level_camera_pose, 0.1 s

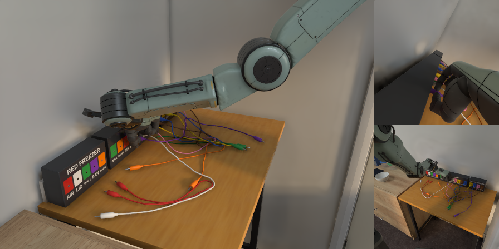R -142 449 873, -4 94 33, 38 -29 88, 0, tips 23 43 129, 27 67 131, 8 54 77, -14 52 68. Camera 494, 0 41 91, 100 0 0
R465612468496594533538471588000t500500500i500500500m500500500r500500500

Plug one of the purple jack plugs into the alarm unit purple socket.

R463612468496594533538471588000t504524485i503476482
